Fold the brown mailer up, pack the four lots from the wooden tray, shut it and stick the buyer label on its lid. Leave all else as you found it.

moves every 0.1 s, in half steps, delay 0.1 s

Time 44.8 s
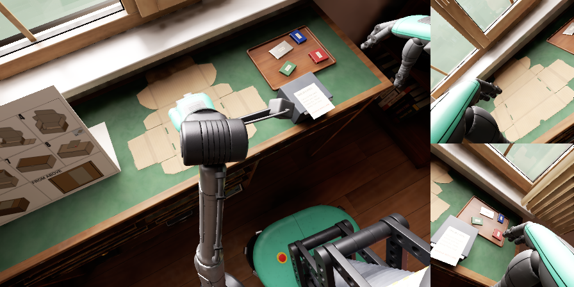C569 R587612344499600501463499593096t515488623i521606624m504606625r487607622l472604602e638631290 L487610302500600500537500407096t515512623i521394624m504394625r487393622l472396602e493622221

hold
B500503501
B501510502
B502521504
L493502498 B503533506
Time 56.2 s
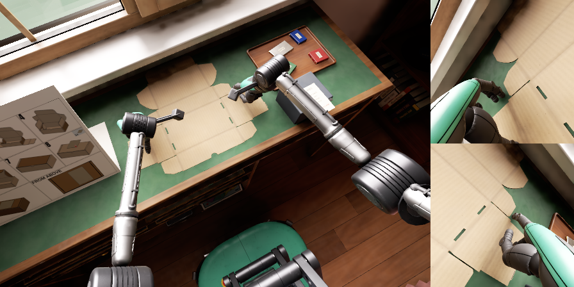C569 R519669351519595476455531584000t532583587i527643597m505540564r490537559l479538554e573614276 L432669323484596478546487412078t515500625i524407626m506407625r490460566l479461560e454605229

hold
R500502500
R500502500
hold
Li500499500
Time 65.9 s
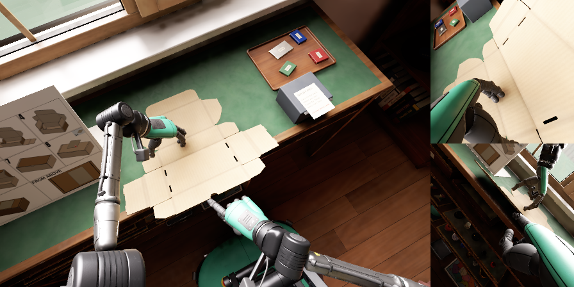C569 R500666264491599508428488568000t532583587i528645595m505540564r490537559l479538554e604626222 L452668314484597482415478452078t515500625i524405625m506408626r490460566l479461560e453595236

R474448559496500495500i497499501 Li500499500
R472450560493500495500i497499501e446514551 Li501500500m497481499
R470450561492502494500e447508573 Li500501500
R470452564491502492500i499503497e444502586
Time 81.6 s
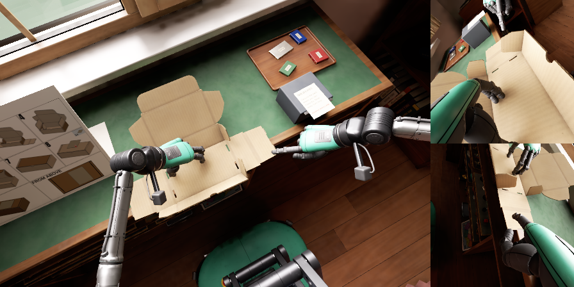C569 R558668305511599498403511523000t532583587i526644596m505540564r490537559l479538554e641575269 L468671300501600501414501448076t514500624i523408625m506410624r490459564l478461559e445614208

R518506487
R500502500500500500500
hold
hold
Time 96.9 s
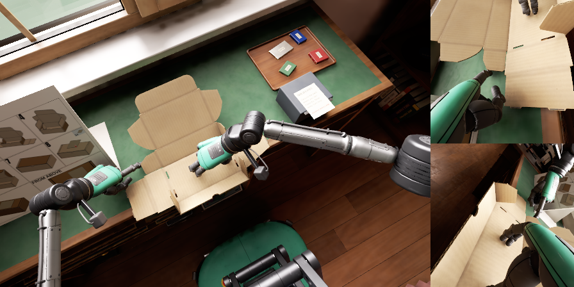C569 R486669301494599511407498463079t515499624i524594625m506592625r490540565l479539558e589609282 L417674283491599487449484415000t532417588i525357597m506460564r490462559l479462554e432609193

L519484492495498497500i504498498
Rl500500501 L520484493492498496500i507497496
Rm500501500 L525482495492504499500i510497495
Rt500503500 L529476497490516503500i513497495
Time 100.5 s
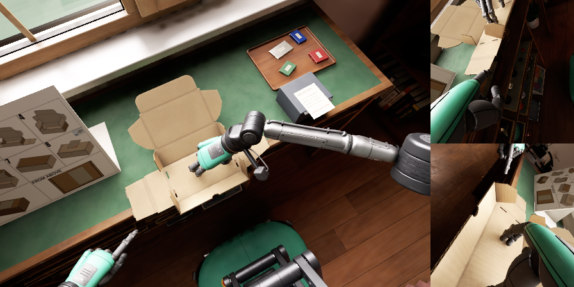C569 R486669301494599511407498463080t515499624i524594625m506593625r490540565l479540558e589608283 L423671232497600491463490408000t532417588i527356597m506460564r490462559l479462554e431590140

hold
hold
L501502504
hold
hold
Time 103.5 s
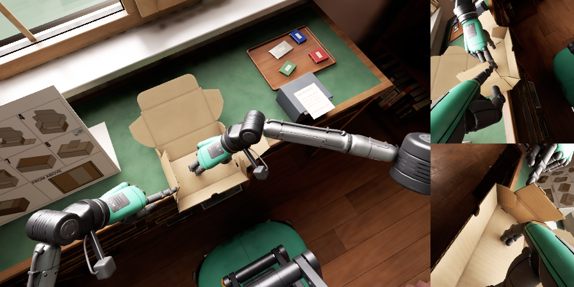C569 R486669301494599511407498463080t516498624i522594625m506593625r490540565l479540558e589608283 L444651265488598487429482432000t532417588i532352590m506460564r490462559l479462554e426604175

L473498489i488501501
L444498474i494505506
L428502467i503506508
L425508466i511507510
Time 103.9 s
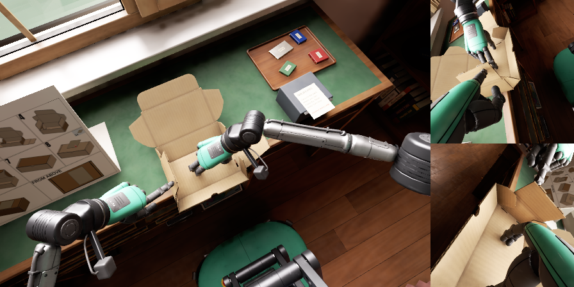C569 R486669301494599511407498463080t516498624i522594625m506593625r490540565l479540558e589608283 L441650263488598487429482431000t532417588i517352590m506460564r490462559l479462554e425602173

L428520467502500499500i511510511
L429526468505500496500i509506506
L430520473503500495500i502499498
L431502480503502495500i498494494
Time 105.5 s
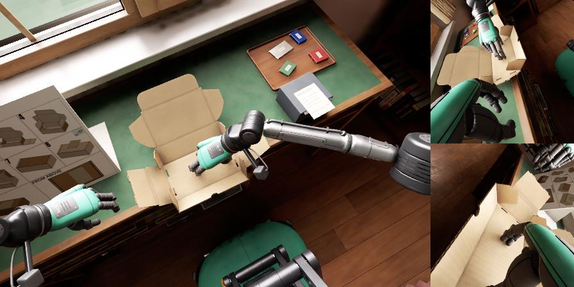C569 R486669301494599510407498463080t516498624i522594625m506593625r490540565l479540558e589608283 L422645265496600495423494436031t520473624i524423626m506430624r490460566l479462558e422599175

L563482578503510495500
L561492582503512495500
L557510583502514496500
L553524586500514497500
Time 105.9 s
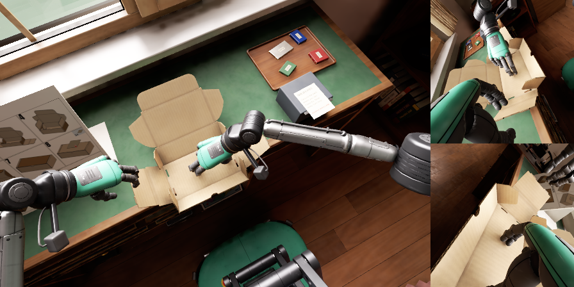C569 R486669301494599511407498463080t516498624i522594625m506593625r490540565l479540558e589608283 L435642281500600498419499442040t515480624i523425626m507426625r490460566l479461559e426603190

L550532588497516497500
L547530584496516498500
L531520555
hold
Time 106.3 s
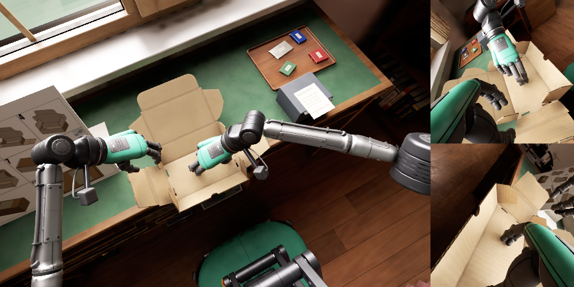C569 R486669301494599511407498463080t516498624i522594625m506593625r490540565l479540558e589608283 L445647298502600496413500451040t515481624i523425626m507426625r490460566l479461559e433603210

L500504503503500500500
hold
hold
L498500501
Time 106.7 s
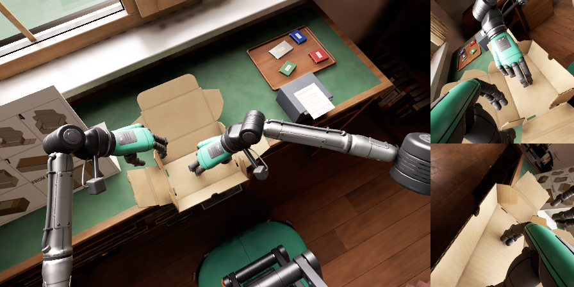C569 R486669301494599511407498463080t516498624i522594625m506593625r490540565l479540558e589608283 L447648300502600496412500453040t515481624i523425626m507426625r490460566l479461559e435603212

L500514503t500496500i500506500m500505500
L502540506500502500500
L506564508t500496500i500507500m500505500
L506570510500504500500t500496500i500507500m500505500
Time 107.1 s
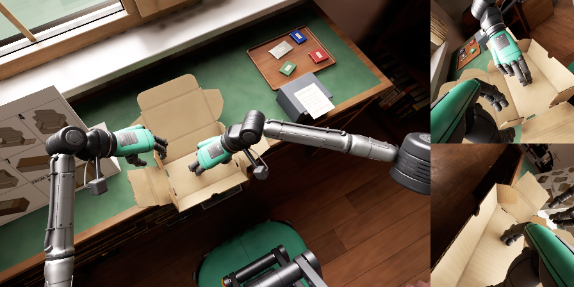C569 R486669301494599511407498463080t516498624i522594625m506593625r490540565l479540558e589608283 L447651300502600496412500453033t515478624i523430626m507430625r490460566l479461559e436604213

L506554510i500507500m500505500
L504528507500502500500t500496500i500507499m500506500
Lt500496500i500507499m500506500
Lt499496500i500506500m500506500
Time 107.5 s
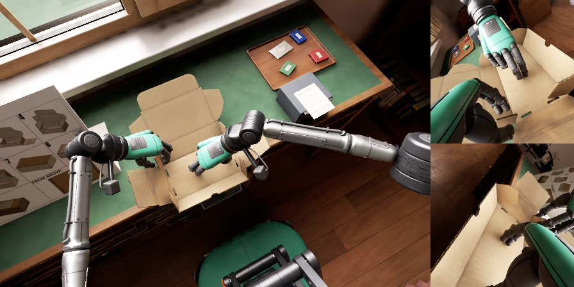C569 R486669301494599510407498463080t516498624i522594625m506593625r490540565l479540558e589608283 L449662302502600496411500455021t516474624i523438626m507436626r490460566l479461559e439605216

Lt499496500i500504500m500506500
L501502502t500496500i500505500m500506500
Lt500495500i500505500m500506500
Lt500495500i500505500m500506500
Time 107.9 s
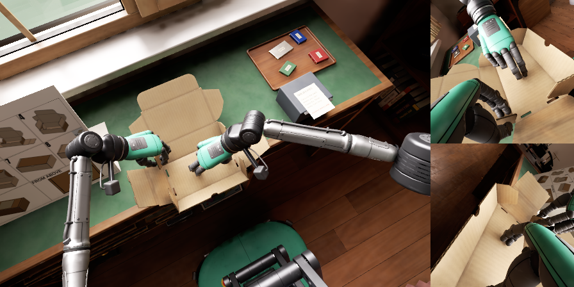C569 R486669301494599510407498463080t516498624i522594625m506593625r490540565l479540558e589608283 L449662302502600496411500455009t515469624i524445625m507444626r490460566l479461559e439605215

L500500503t500495500
Lt500495500
L503502497501502502500t500495499i499503499m499503498
L508502491505504503500t501488495i498507497m499507495r500500498l500500498
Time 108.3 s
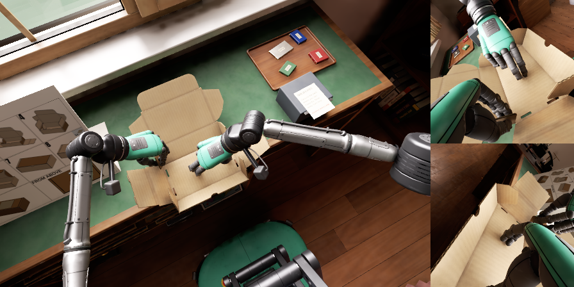C569 R486669301494599511407498463080t516498624i522594625m506593625r490540565l479540558e589608283 L449662302502600496411500455001t515465625i524449626m507448626r490460566l479461559e439605215

L513504481512508505500t502481492i497510496m499511494r500500497l501500497
L515506477521512509500t503480492i497510496
L516508476526514509500t503479492r500500497l501499497
L515510477527516511500i498511495r499500497
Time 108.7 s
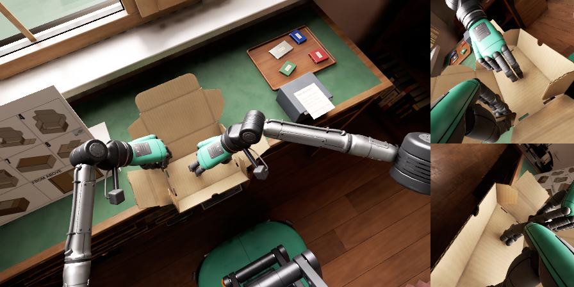C569 R486669301494599510407498463080t516498624i523594625m506593625r490540565l479540558e589608283 L451662299498600504409500459000t515463624i523450625m507451625r491460563l479461557e438608209

L515512477527514511500i498511495l500500498
L516516479529512510500m498507497r500500497l500500498
L516520479528508508500
L515522477528504508500m498505497r500499497l500499498
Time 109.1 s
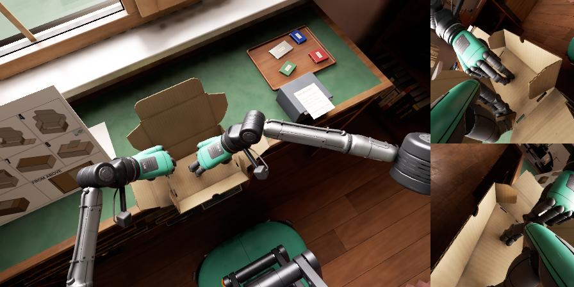C569 R486669301494599510407498463080t515498624i524594625m506593625r490540565l479540558e589608283 L453664296491596525405500468000t516464624i525450625m507452624r490460560l479460554e436612197

L512524480524502506500
L511526483514502504500
L510524487m500504498r500499499l500499499
L508518494499500498500
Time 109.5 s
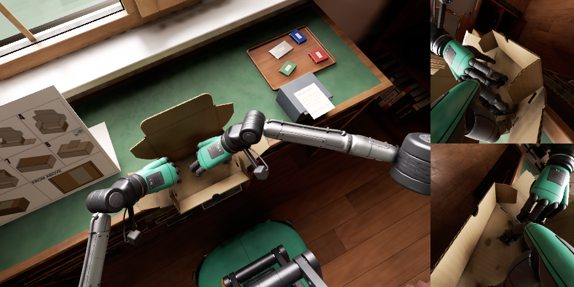C569 R486669301494599510407498463080t515498624i524594625m506593625r490540565l479540558e589608283 L455667293486590541405500469000t515464624i525450625m505453624r490459557l478459552e437614186

hold
Li496512495r499499499
hold
R507514502t500508501i500496501m500495500
R510480502t500520501i500489501m500489500r500501499l500500499
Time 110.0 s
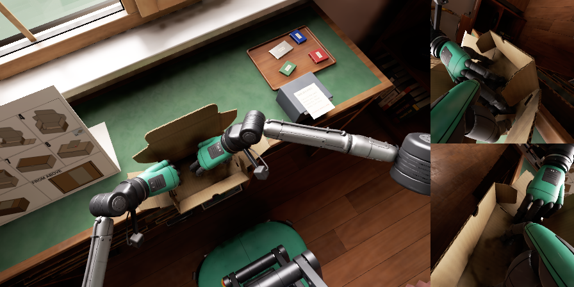C569 R486669301494599510407498463080t515498624i524594625m506593625r490540565l479540558e589608283 L455668292486590542405500469000t515464624i525450626m505453624r490458556l478458551e437615185

R510440502500500500500t502535498i499482500m500483498r500500497l500500498 Li495513494m500503499r500499500
R513404503503500500500t503541492i499478498m500480496 L503508497
R523400499504500499500t503535488i499477496m499479495r500500497l501501498
R541420497507500499500t498490502i501501500m500502502r500500504l500499503
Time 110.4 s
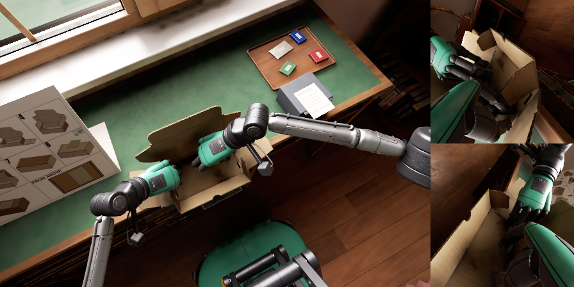C569 R488659301494599511407499463028t517532622i523575625m506574623r490540562l478540557e592605285 L455668292486590541405500469000t515464624i526451625m505452624r490457556l478458551e437615185

R534456497506500500500i501504502m500504504
Ri501505502r499501503
Rr500500501
hold
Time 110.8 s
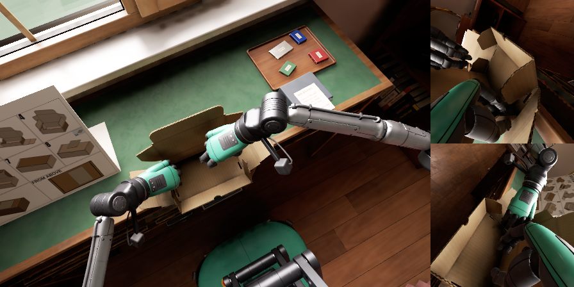C569 R494649301494599515407500463032t515524624i524572625m506572625r490540566l478539559e599602286 L456668292486590541405500469000t514464624i526451625m506451625r490457556l478458551e437615185

L500500500500500500500
hold
L500502500i494513494
hold
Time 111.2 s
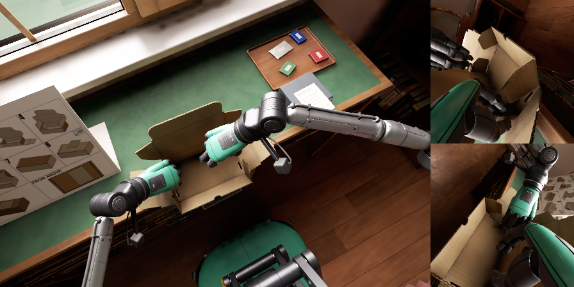C569 R493649301494599514407500463034t515522624i524571625m506572625r491540566l478539559e599602286 L455667292486590542405500469000t515464624i526451625m506451625r490457556l478458551e437615185

hold
hold
R514492498504500502500 L500510497
R533484496508500504500 L499512496
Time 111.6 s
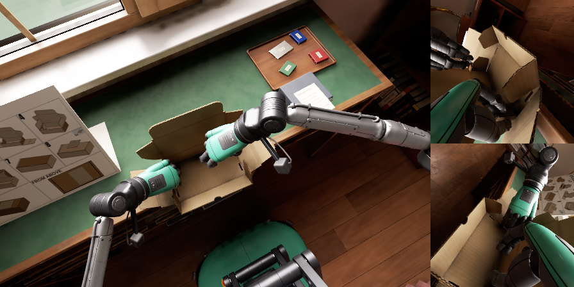C569 R493649301494599514407500463034t515522624i524571625m506572625r491540566l478539559e599602286 L455667292486590542405500469000t515464624i526452625m506451625r490457556l478458551e437615185

R566486494515500506500 L500512494497502500500t504478491i493513494
R583494493519498507500
R564500496
Li498512494m500506497
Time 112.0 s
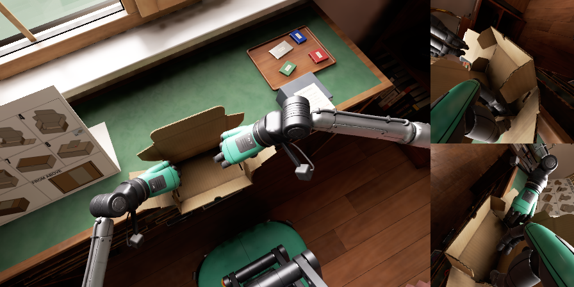C569 R506647300490596525407500462034t515522624i524571625m506572625r491540566l478539559e616596282 L456668291487590542405500470000t513463624i521451625m506450625r490457556l478458551e437615185

R500500500500500500500
L497506500
hold
hold
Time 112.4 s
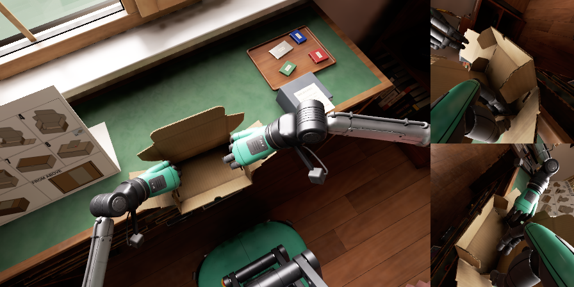C569 R507647300489596526407500462034t515522624i524571625m506572625r491540566l478539559e616596282 L455668292487590542405500470000t514463624i523451625m506450625r490457556l478458551e437615185

Lt506479492i496514494
R503512497
R506530495500504500500
R511546491500506500500
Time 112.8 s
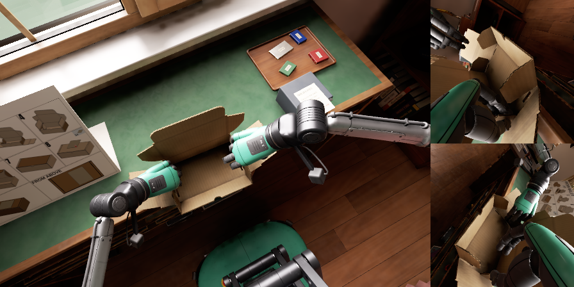C569 R508648300489596526407500462034t515522624i524571625m506572625r491540566l478539559e616597281 L455668292487590542405500470000t514463624i525451625m506450625r490457556l478458551e437615185

R512550490500506500500
R512550490500506500500 Lt505478491i494514493
R512550490500506500500
R508538491500506500500
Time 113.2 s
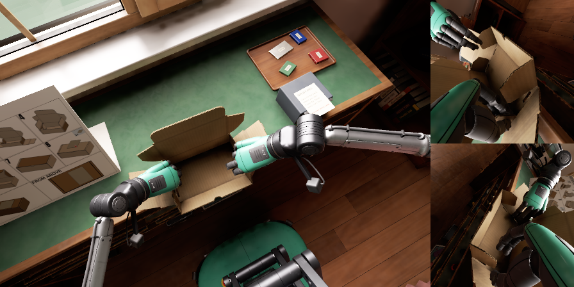C569 R510657298490596526406500466034t515522624i524571625m506572625r491540566l478539559e618599279 L455668292487590542405500470000t514463624i524451625m506450625r490457556l478458551e437615185

R503520495 Lt506478491i497513494
R500506500
hold
Li500512495
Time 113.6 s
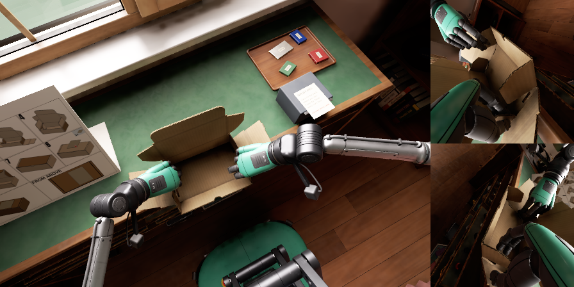C569 R511662297491596526405500469034t515522624i524571625m506572625r491540566l478539559e618600277 L456668291487590542405500470000t513463624i520451625m506450625r490457556l478458551e437615185

hold
Rt501508500i497493500m498493500r500497502l502498502
Rt503520499i498489499m498488497r500498504l501500505 Li495514493
Rt504525495i499485496m499485494r500498504l501500506
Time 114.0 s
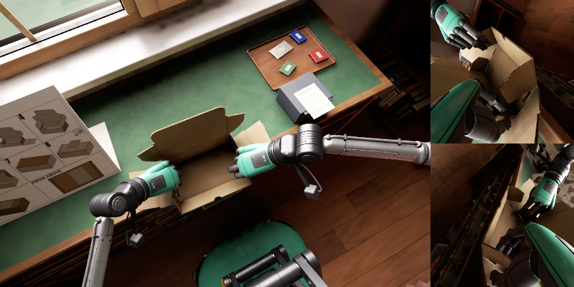C569 R511662297491596526405500468030t515524624i523570625m505570625r491539567l479538560e618600277 L455668292487590542405500470000t515463624i525451625m506450625r490457556l478458551e437615185

Rt504526492i499485495m500486493r500498504l501500505
Rt503518493i499485494m501486492r500498504l501499504 Li492514493
Rt504526487i499486493m501487491r500498504l501499504
R500498500t503529484i499486493m501487491r500498504l501499504
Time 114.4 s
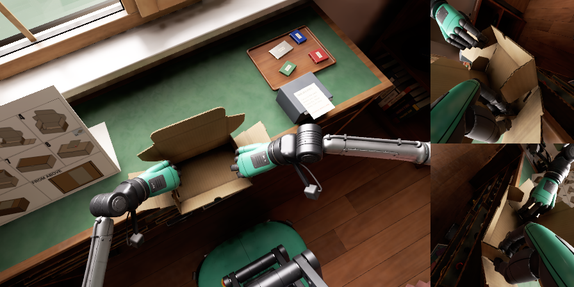C569 R511662297491596526405500468000t518543622i522556623m504556620r491536573l480537567e618600277 L455668292487590542405500470000t515464624i526452625m506450625r490457556l478458551e437615185

Rt503532480i498486493m500487491r500498504l501499504
Rt503533478r500498504l501499504
Rt503532479r500498504l501499504
Rr500499504l501500504
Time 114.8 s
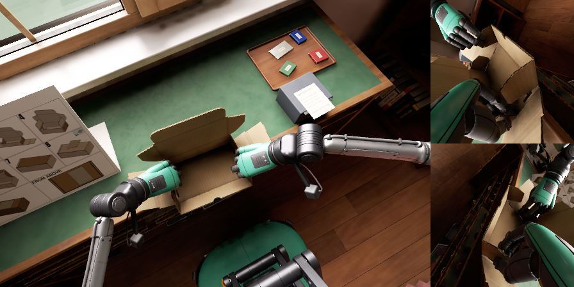C569 R511662297491596526405500468000t519544622i522556622m507556620r491533579l481536572e618600277 L455668292487590542405500470000t515464624i526452625m506450625r490457556l478458551e437615185

hold
hold
R494500508500498500500 L494506502497496500500
R487500519500494500500 L488506505497494500500
R482500523500492500500 L484506508499492498500
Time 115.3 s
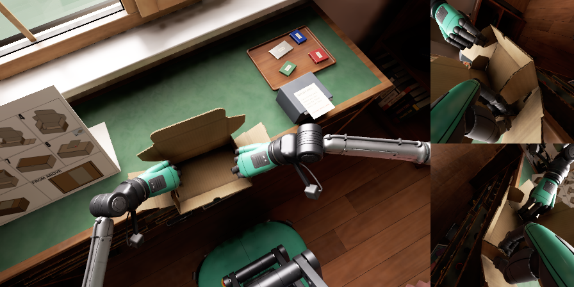C569 R511662298491596526406500467000t519545621i522556622m508556620r491533583l481535576e617600278 L455668292486590541405500468000t515464624i526452625m506450625r490457556l478458551e437615185

R481500524500494500500 L484508508499494498500t506477491i493514493
R481500521500494500500 L484508508497494500500
R481498521500494500500 L484508506498494501500
R489498515 L488506505i496513494
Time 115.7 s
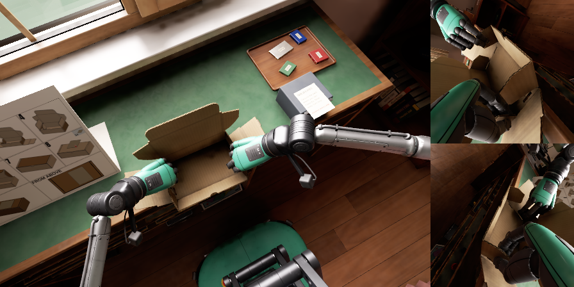C569 R507662302489596525407500462000t519545621i522556622m508556620r491533583l481535576e613601280 L452668293485590540407500464000t514463624i523451625m506450625r490457556l478458551e437614186

hold
L497506500499498498500i495514493
Li492515492
Li494514493
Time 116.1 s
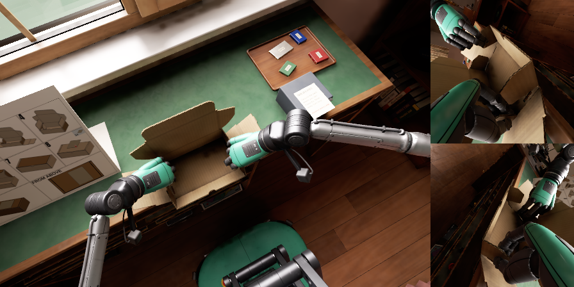C569 R506661303489596525408500461000t519545621i522556622m508556620r491533583l481535576e612601281 L451668294484590541407500463000t515463624i525452625m506450625r490457556l478458551e437614186

L498506501t507478491i497512494
hold
R497504503497502497500 Li499511495
R494510508491504495500 Li504509497
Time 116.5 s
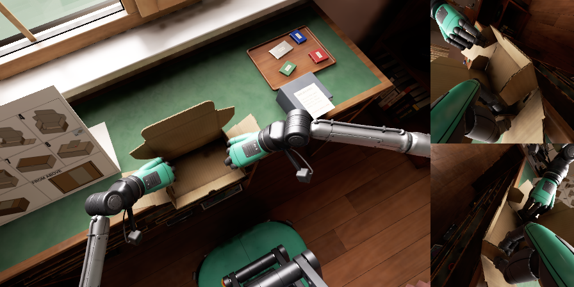C569 R506661303489596525408500461000t519545621i522557622m508556620r491533583l481535576e612601281 L451668294484590541407501463000t514463624i517451625m506450625r490457556l478458551e437615186

R487512513484504493500
R487514516482504494500 Lt505479492i499513495
R489516515484502493500 Li496515493
R489518515485502494500
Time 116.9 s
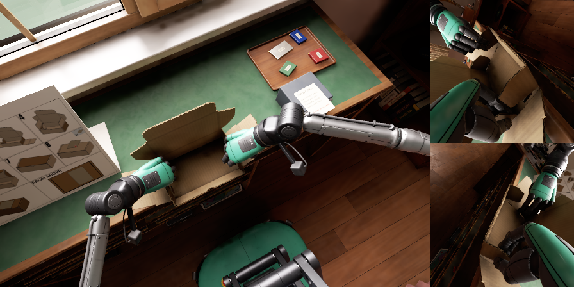C569 R505663305493598516407500463000t519544621i522556622m508557620r491533583l481535576e607602282 L451668294484590541407501463000t516462624i523450626m506450626r490457556l478458551e437615186

R489520512486500493500
R491522508489500496500
R493524504492500496500
R497528503
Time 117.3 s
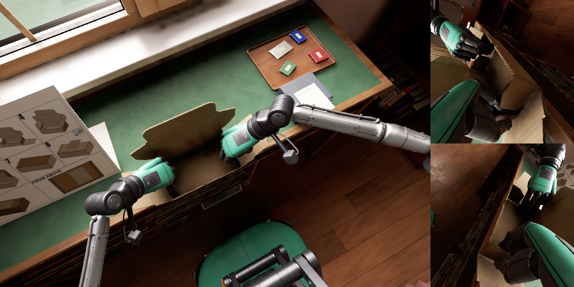C569 R503666307497600506407500463000t518544621i522556622m508557620r491533583l481535576e601603284 L451668294484590541407501462000t516463624i524452625m506450625r490457556l478458551e437615186

R499526498
R502520496
Rr500499504l500500504
Lt503478491i495513494
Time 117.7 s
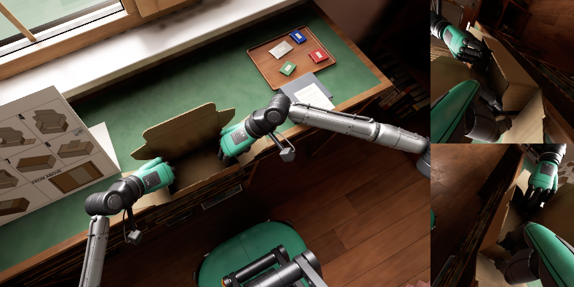C569 R502668308497600505407499463000t517544621i522555622m508557620r491532583l481535576e600604284 L451668294484590541407501462000t516463624i524452625m506450625r490457556l478458551e437615186

Rr500499504l501500504
Rr499500505l501500504
Rr499502506l501500504 Li493514493
Rr499503507l501500504
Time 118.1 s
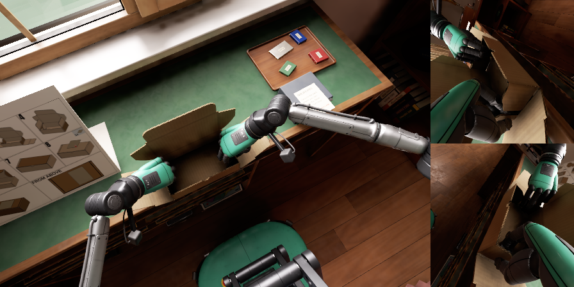C569 R502667308497600505407499463000t517544621i522555622m508557620r491530587l481535581e600604284 L451668294484590541407501462000t516464624i526452625m506450625r490457556l478458551e437615186

Rr500506510l500503506
Rr500508511l500503506 Li497512494
Rr499509511l500503506
Rr498509510l501502504
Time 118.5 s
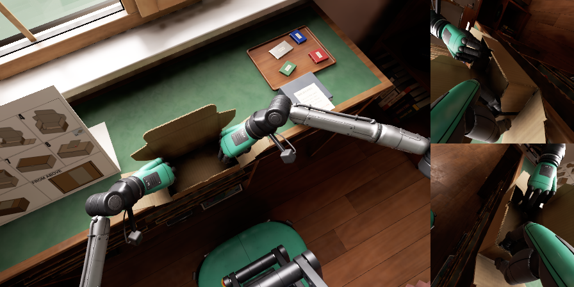C569 R502667307497600506407499463000t517544621i522555622m508557620r491531592l480536586e600604284 L451668293484590541407501462000t515463624i521451625m506450625r490457556l478458551e437615186

Rr498508510l501502504
Rl501502504
hold
hold
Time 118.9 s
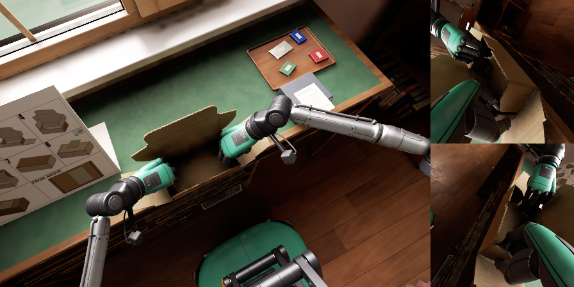C569 R502667307496600506407499463000t517544621i522555622m508557620r489535597l479539592e600604284 L451669293484590540407500463000t515462624i520450625m506450626r490457556l478458551e437615186

hold
Rr500502504l500503504 Lt503480492i500513495
Rr500503506
Rr501504506l500504504
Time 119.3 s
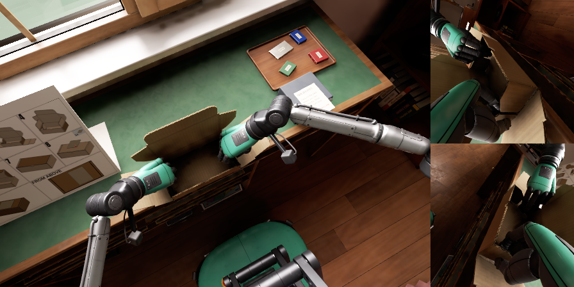C569 R502667307496600506407499463000t517544621i522555622m508557620r489535598l478539595e600604284 L451668293484590540407501462000t515462624i523450626m506450626r490457556l478458551e437615186

Rr501505507l500505505 Li493515493
Rr500504503l500505504
Rr500500498l500504504
Li496513494
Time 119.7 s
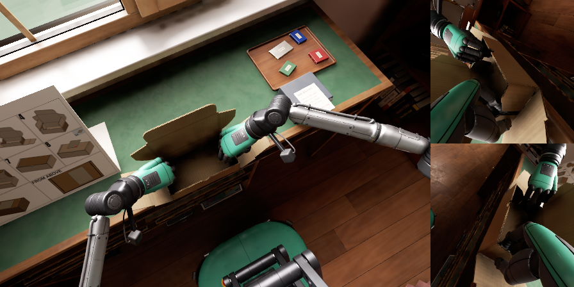C569 R502668308497600505407499463000t517545621i522556622m508557620r489540605l478545601e600604284 L451668294484590540407501462000t515463624i524451625m506450626r490457556l478458551e437615186

R503516497r500494492l502495496
Rr500495494l502494495
Rr500498498l502495495
Rr500501502l501499499
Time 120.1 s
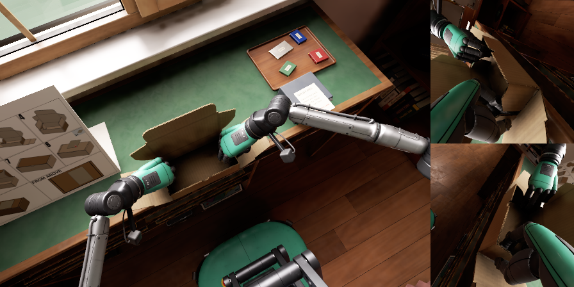C569 R502668307497600505407499463000t517545621i522556622m508557620r489535598l479542599e600604284 L451668294484590540407501462000t515463624i526452625m506450625r490457556l478458551e437615186

Rl500501501 Lt503478491i493513493
Rr500502502l500502502
hold
Rl500503501
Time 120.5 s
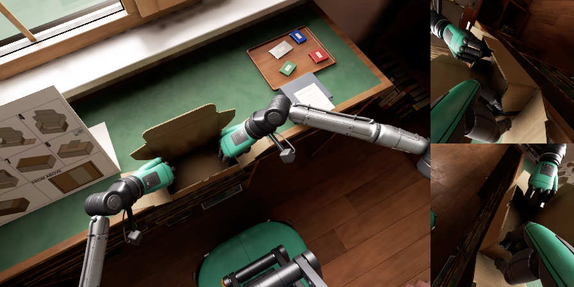C569 R502668307497600505407499463000t517545621i522556622m508557620r489536600l478542599e600604284 L451668294484590541407501462000t515463624i525452625m506450625r490457556l478458551e437615186

Rr501501504l498506504
hold
Rr500501504l498504504
Rl498501502
